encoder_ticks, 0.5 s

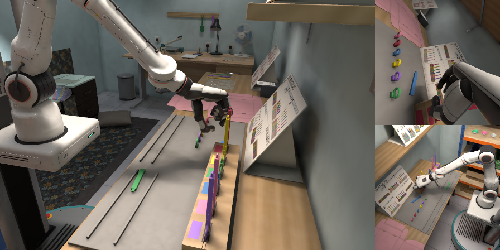R joints -8 14 121 -54 -18 23, 683 135 916, 43 -14 -89, 66 72 21, 11, tips 25 44 155, 25 90 156, 9 61 105, -14 57 94, -30 56 84. Torso joints 472. Base. Camera 743 -712 1315, -18 89 -42, 98 21 3
1960,2210,3425,1435,1848,2306,11,25,44,155,25,90,156,9,61,105,-14,57,94,-30,56,84,472,0,0,2048

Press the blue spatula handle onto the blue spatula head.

1854,2269,3308,1489,2209,2441,11,25,44,155,25,90,156,9,61,104,-14,57,94,-30,56,85,472,0,0,2048
